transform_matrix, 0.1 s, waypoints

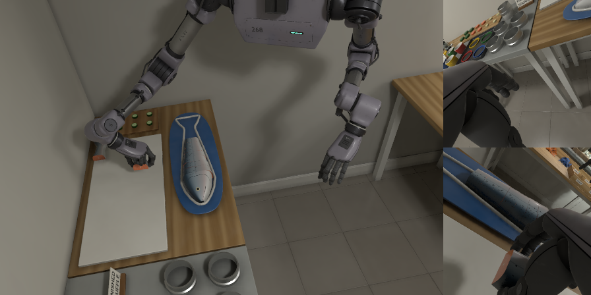R 340 -451 91, 0 0 -100, -44 90 -1, 47, tips 15 12 124, 23 73 126, 5 75 125, -12 41 57, -27 39 53. L 220 235 149, 0 0 -100, -90 44 0, 96, tips 15 12 123, 26 -105 124, 5 -106 125, -16 -106 122, -40 -102 103. Base. Camera 1091 239 1027, -67 -31 -68, -35 93 -8
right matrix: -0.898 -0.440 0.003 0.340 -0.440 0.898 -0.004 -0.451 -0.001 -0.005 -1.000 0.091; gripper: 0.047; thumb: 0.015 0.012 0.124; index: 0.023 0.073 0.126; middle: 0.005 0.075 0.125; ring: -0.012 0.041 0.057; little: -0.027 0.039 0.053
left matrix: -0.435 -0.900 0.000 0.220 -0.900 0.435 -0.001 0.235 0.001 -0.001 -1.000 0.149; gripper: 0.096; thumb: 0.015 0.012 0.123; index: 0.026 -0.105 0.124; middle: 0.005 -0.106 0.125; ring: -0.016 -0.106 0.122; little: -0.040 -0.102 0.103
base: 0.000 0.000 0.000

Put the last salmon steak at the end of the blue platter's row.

right matrix: -0.893 -0.450 0.004 0.236 -0.450 0.893 0.005 -0.418 -0.006 0.003 -1.000 0.098; gripper: 0.032; thumb: 0.016 0.027 0.123; index: 0.022 0.066 0.124; middle: 0.005 0.068 0.123; ring: -0.011 0.041 0.057; little: -0.027 0.039 0.052
left matrix: -0.435 -0.900 0.001 0.219 -0.900 0.435 0.000 0.234 0.000 -0.001 -1.000 0.149
